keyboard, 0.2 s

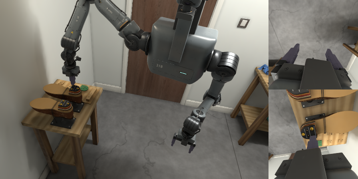R -329 792 946, 0 100 0, -98 0 18, 0. L 364 936 601, 0 100 0, -92 0 39, 94. Base. Camera 1014, 6 65 76, 100 -9 0

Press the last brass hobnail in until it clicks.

R> f7
